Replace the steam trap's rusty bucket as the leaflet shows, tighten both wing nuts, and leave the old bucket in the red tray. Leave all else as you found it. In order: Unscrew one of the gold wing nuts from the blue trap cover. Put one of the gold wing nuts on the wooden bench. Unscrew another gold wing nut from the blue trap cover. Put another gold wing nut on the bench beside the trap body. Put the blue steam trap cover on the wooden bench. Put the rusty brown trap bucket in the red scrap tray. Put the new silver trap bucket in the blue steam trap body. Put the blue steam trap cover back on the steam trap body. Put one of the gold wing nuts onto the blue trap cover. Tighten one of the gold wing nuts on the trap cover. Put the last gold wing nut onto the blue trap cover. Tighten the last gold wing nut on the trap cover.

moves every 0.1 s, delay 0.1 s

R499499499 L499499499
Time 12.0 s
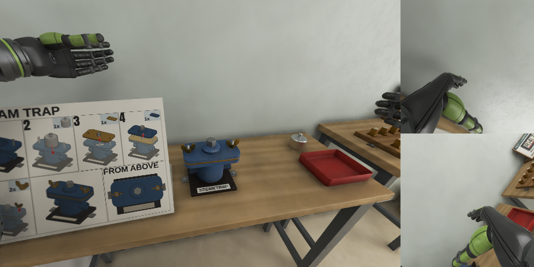C531 R589525311416501555555504583096t515488623i521606624m504606625r487607622l472604602e619599258 L448502348591489540538482409096t515512623i521394624m504394625r487393622l472396602e398574281 E490531

R499497499 L499498499
R499493500e500494500 L499493500e500494500
R499487500e499488500 L499487500e500488500
R499482499e499483500 L499482499e500483500
R499477499e501478500 L499478499e500479500
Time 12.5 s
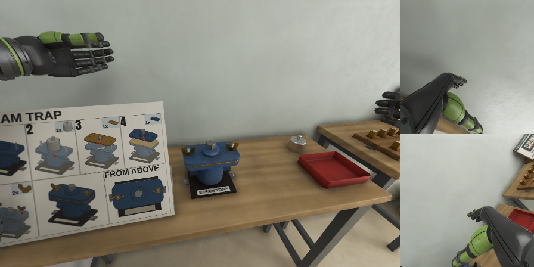C531 R589525311416501555555504583096t515488623i521606624m504606625r487607622l472604602e619600259 L448501348591489540538482409096t515512623i521394624m504394625r487393622l472396602e398574281 E490531

R499473499e503474500 L499473499e501475501
R499473500e503474500 L499473499e501475501
R499477500e501478500 L499477499e500478500
R499479499e500480500 L499480500e500480500
R499480499e499481500 L499480500e500481500
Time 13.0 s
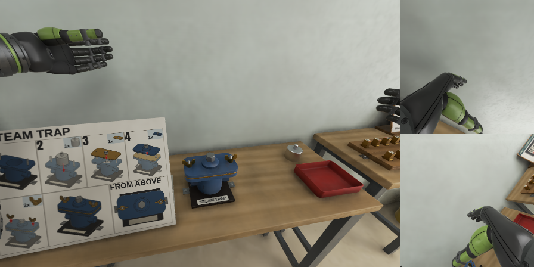C531 R589523311416501555555504583096t515488623i521606624m504606625r487607622l472604602e620598258 L448500348591489540538482409096t515512623i521394624m504394625r487393622l472396602e398573282 E490531

R499479499e499481500 L499480499e500481500
R499478499e499480500 L499479499e500480499
R499476499e500477500 L499476499e500477500
R499477499e500478500 L498477499e500478500
R499479499e500480500 L499479499e500480500
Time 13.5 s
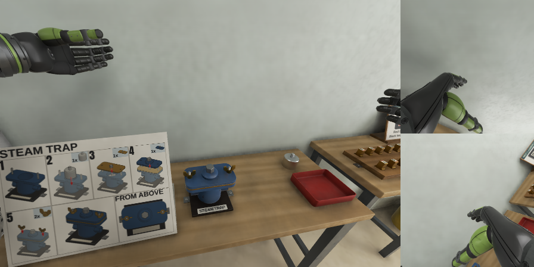C531 R589523311416501555555504583096t515488623i521606624m504606625r487607622l472604602e620599258 L448500348591489540538482409096t515512623i521394624m504394625r487393622l472396602e398573282 E490531

R499480499e500481500 L499480499e500481500
R499479499e500480500 L499479499e500480500
R499479499e499481500 L499480498e500481499
R499478499e499480500 L499479498e500480499
R499479499e498481500 L498480499e499480499
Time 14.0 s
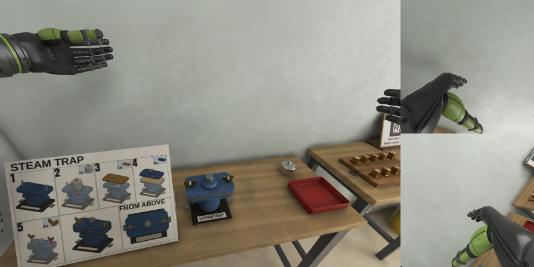C531 R589523311416501555555504583096t515488623i521606624m504606625r487607622l472604602e620599258 L448500348591489540538482409096t515512623i521394624m504394625r487393622l472396602e398573281 E490531

R499483499e496485500 L498483499e499483498
R499489498e497491500 L499489498e499490498
R499495498
hold
hold
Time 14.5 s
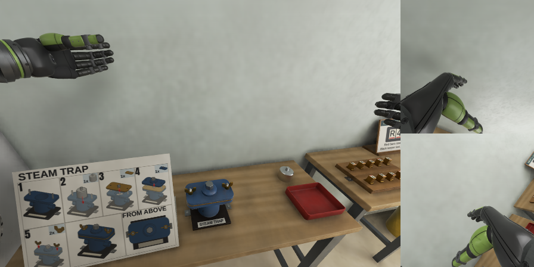C531 R589525311416501555555505583096t515488623i521606624m504606625r487607622l472604602e619600258 L448502348591489540538482409096t515512623i521394624m504394625r487393622l472396602e398574281 E490531

hold
hold
B499499500
B496492500
B491480499
B485466498
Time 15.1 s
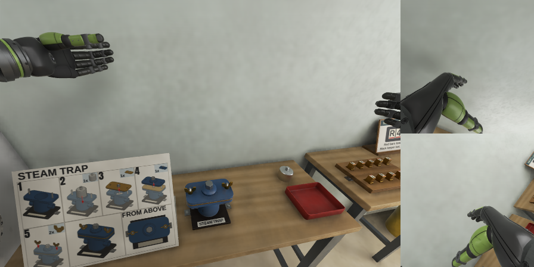C531 R589525311416501555555504583096t515488623i521606624m504606625r487607622l472604602e621599258 L448502348591489540538482409096t515512623i521394624m504394625r487393622l472396602e399573280 E490531

B480456497
B478450497
B477448497
B478451497
B481457498
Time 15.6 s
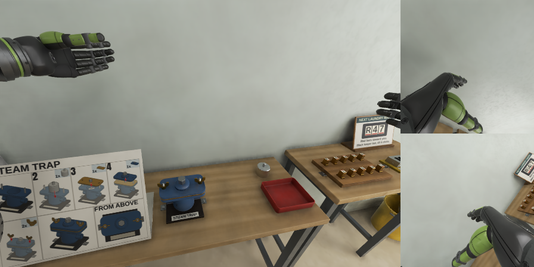C531 R589525310416500555555505583096t515488623i521606624m504606625r487607622l472604602e618599259 L448501347591489540538483409096t515512623i521394624m504394625r487393622l472396602e397573281 E490531

B486468498
B491481499
L494501501 B496493499
hold
hold
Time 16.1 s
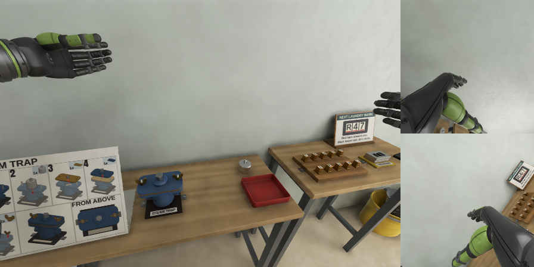C531 R588525310416501555555504584096t515488623i521606624m504606625r487607622l472604602e618599259 L446501348591489540538483409096t515512623i521394624m504394625r487393622l472396602e395574281 E490531

hold
hold
hold
hold
hold
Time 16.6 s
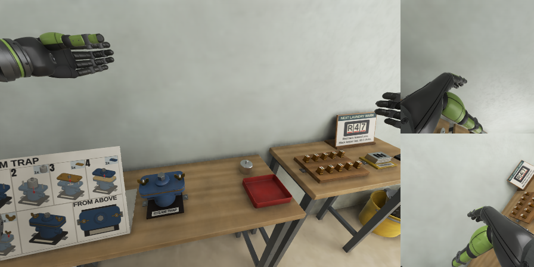C531 R589525311416501555555505583096t515488623i521606624m504606625r487607622l472604602e619599258 L448502348591489540538482409096t515512623i521394624m504394625r487393622l472396602e398574281 E490531

hold
hold
E503504
E513519
E527539
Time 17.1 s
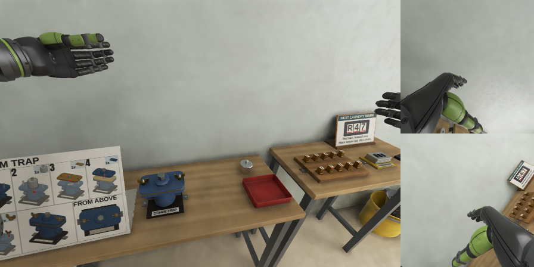C531 R589525310417501555555504583096t515488623i521606624m504606625r487607622l472604602e619599258 L448502348591489540537482409096t515512623i521394624m504394625r487393622l472396602e398573281 E490531

E534550
E528541
hold
hold
hold
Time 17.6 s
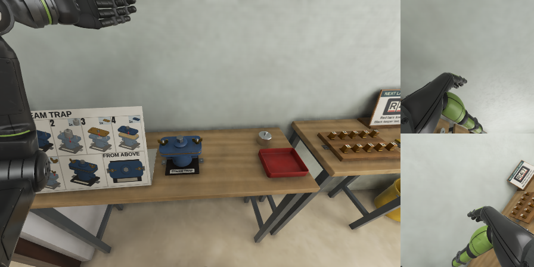C542 R600520300425501566566504575096t515488623i521606624m504606625r487607622l472604602e623594244 L465497356596489527525482405096t515512623i521394624m504394625r487393622l472396602e407569296 E498542

hold
hold
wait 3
Ri501500500m501500500r500484501l500495502
Ri502500500r500456492l502471507
Rm502500500r502437465l506442491
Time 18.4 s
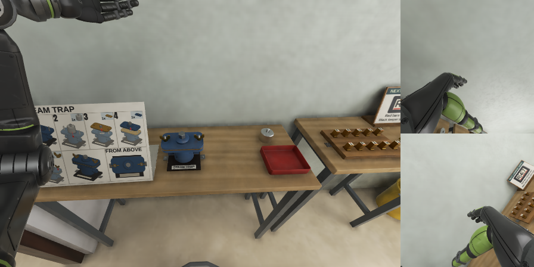C543 R601520299425501566566504575096t515488623i521606624m504606625r487604622l472603603e623594243 L466497357596489526524482405096t515512623i521394624m504394625r487393622l472396602e407568297 E498543

Ri502500500r503451448l507441464
Rr502477457l505466455
Rl501492466
Rl500500488
Rt500503501i500496501m500496500r500501495l500500495
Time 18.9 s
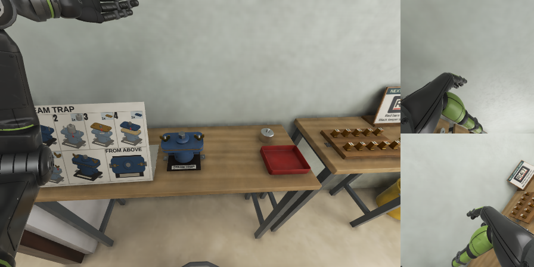C543 R601520299425501566566504575096t515488623i524605624m506606625r490539571l478539565e623594243 L466497357596489526524482405096t515512623i521394624m504394625r487393622l472396602e407568297 E498543

R490498504500494506500t500512501i500485501m500488500
R478497512499487514500m500488500
R466496520498479522500t500513500i500489500m500488500 L499499499
R458494524497474528500t500511500i500489500m500488500
R457493525495472533500t500513500i500488500m500488500
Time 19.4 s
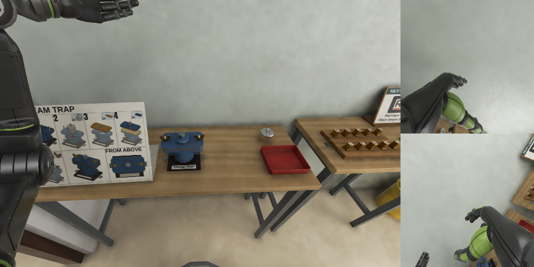C543 R589518305414482547544519588074t515502624i524590626m506592625r490540566l478539560e621596246 L466497357596489526524482405096t515512623i521394624m504394625r487393622l472396602e407568297 E498543

R460492523494472534500t500513500i500489500m500488500
R465491519492472535500t500506500i500500499m500498500l501500499
R469489516490473535500t500501500i500498500m500498500
R472489516487473535500t500502500i500497500m500498500e474516526
R475490517486474534500t501513498i499490499m500491498r500500498l500501498e471516526
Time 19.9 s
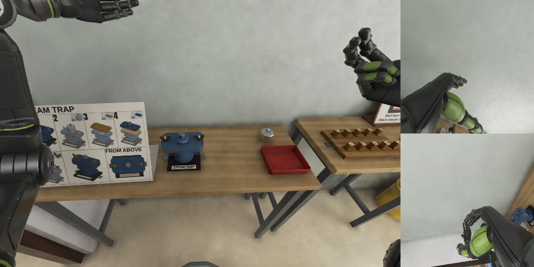C543 R570511316428432510476539589052t515514624i524579625m506581625r490540566l479539559e613603256 L466497356596489526524482405096t515512623i521394624m504394625r487393622l472396602e407568297 E498543

R479492519484475534500t500502500i500499500m500499500r500500501l500501500
R482493521482475533500t500499500m500499500r500500501l500500501
R483494522480475532500
R484496523479475531500
R482500526478476530500
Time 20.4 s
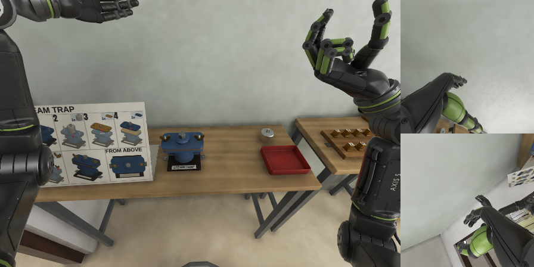C543 R562506327476404514418528551046t515517624i524577625m506577625r490540566l479539560e599610268 L466497356596489526524482405096t515512623i521394624m504394625r487393622l472396602e407568297 E498543

R479503529476476530500
R478506532474476529500
R477508533473476527500
R475510530474478524500
R475512527475480521500
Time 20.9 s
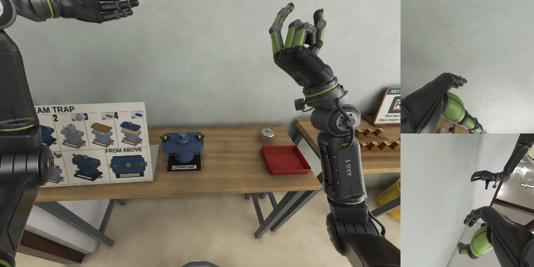C543 R551510346511418556401488503046t515516624i524577625m506577625r490540566l479539560e595608274 L466497356596489526524482405096t515512623i521394624m504394625r487393622l472396602e407568297 E498543

R475516526474481520500
R472520526473483519500
R466523527471484518500
R463524526471484516500
R463524522471484515500
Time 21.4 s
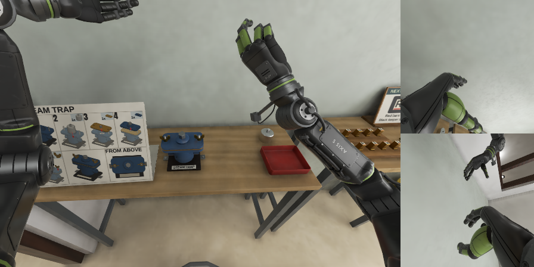C543 R535522363510460591414450487046t515516624i524577625m506577625r490540566l479539560e608588282 L466497356596489526524482405096t515512623i521394624m504394625r487393622l472396602e407568297 E498543

R463526517470486514500
R462528513469488513500
R462530509469490511500
R462532506468491510500
R463533505467492509500
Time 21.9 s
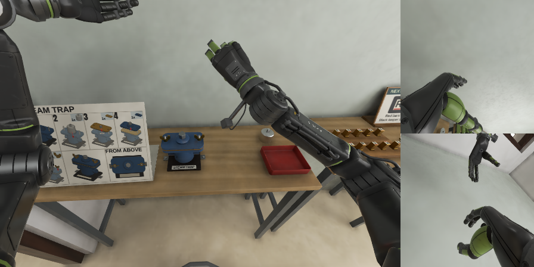C543 R514540372491515598431428505046t515516624i524577625m506577625r490540566l479539560e601580293 L466497356596489526524482405096t515512623i521394624m504394625r487393622l472396602e407568297 E498543

R465535501465495508500
R470537496462499506500e479481518
R476538491459503504500e479480517
R481537486457507503500
R489532481458511501500
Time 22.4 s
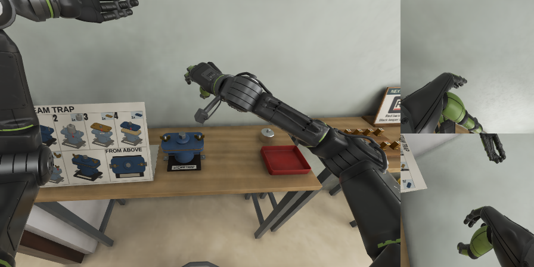C543 R497563370484574566440440553046t515516624i524577625m506577625r490540566l479539560e590571302 L466497356596489526524482405096t515512623i521394624m504394625r487393622l472396602e407568297 E498543

R501525477459517498500
R510522477462520496500
R513526478467520495500
R512530483476515496500e489500503
R507529491488508497500
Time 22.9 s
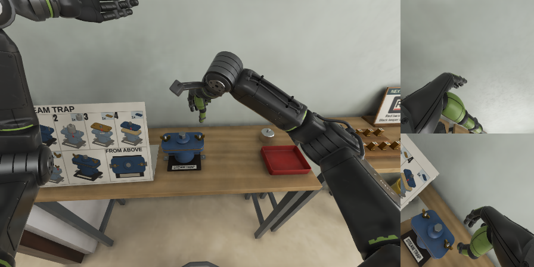C543 R499578358497599511461489592046t515516624i524577625m506577625r490540566l479539560e577565308 L466497356596489526524482405096t515512623i521394624m504394625r487393622l472396602e408568297 E498543

R503522497
R501511499500500500500
hold
hold
hold
hold
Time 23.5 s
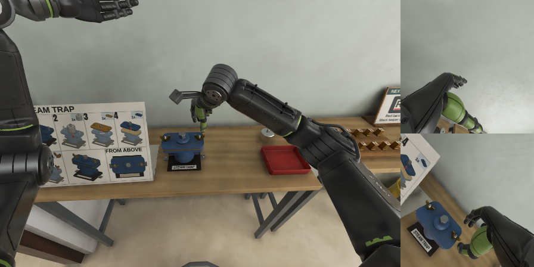C543 R501587355500600500467500595046t515516624i524577625m506577625r490540566l479539560e577568308 L466497356596489526524482405096t515512623i521394624m504394625r487393622l472396602e407568297 E498543

hold
R502498499
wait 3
R498505508500499500500
R495512518
R493518526
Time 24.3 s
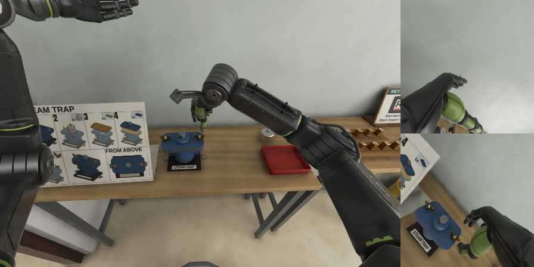C543 R501588357500600500467500594046t515516624i524577625m506577625r490540566l479539560e576568308 L466497356596489526524482405096t515512623i521394624m504394625r487393622l472396602e407568297 E498543

R493521528
R494520519
R496518508
R497515500
R497512497
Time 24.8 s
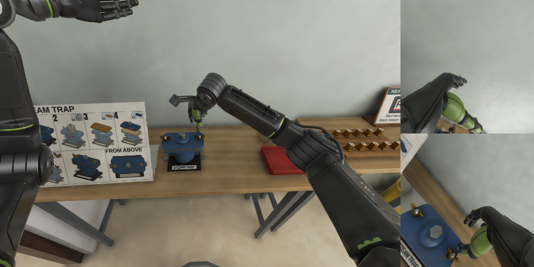C543 R497599368500600499466501594046t515516624i524577625m506577625r490540566l479539560e570572308 L466497356596489526524482405096t515512623i521394624m504394625r487393622l472396602e408568296 E498543

R498506497
hold
hold
hold
R497499497
R494499494
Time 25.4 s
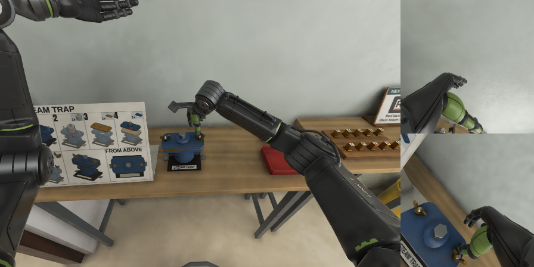C543 R496602368500600500467500594046t515516624i524577625m506577625r490540566l479539560e570574308 L466497356596489526524482405096t515512623i521394624m504394625r487393622l472396602e408568296 E498543

R492499488
R495499484
R501499481
R509499482e513502497
R515499488t501495501e517499497
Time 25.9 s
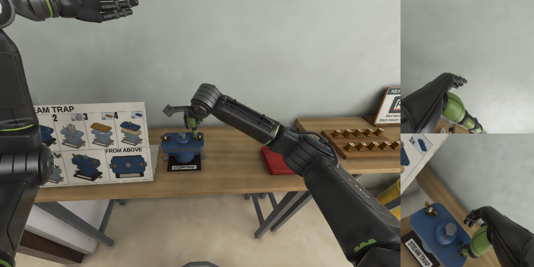C543 R493602362500600500466500594043t514519624i524577625m506577625r490540566l479539560e570575307 L466497356596489526524482405096t515512623i521394624m504394625r487393622l472396602e408568296 E498543

R520499495e517500496
R520499502t499495501
R518499509
R513499514t496497500
R507499518
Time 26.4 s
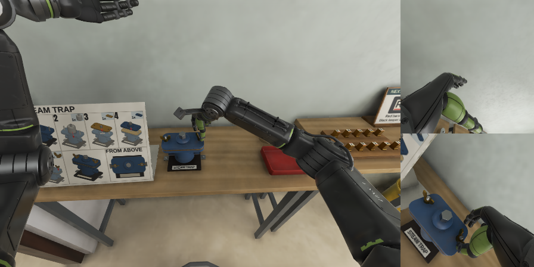C543 R501602361500600500467500594048t519514625i524577625m506577625r490540566l479539560e578575306 L466497356596489526524482405096t515512623i521394624m504394625r487393622l472396602e408568297 E498543

R498498519t495502499
R491498516t495505499
R486498510t497507499
R483498504t499508499
R482498497t502508500
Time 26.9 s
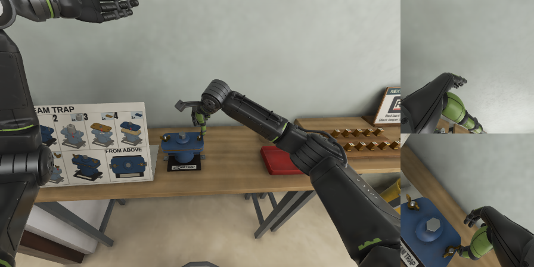C543 R500602369500600499467501594051t511511624i524577625m506577625r490540566l479539560e572574307 L466497356596489526524482405096t515512623i521394624m504394625r487393622l472396602e407568297 E498543

R483498490t504507500
R488498483t505505500
R495499480t506502500
R503500480t506499501
R510500482t505497501
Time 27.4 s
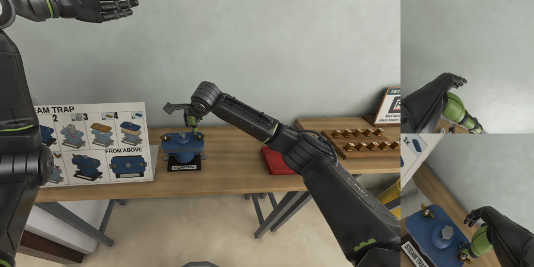C543 R493602364500600500466500594040t512522623i524577625m506577625r490540566l479539560e569574308 L466497356596489526524482405096t515512623i521394624m504394625r487393622l472396602e408568296 E498543

R515500487t504494501
R519499493t502493501
R520499501t499492501e516498497
R518499508t497493500
R513499514t495494500
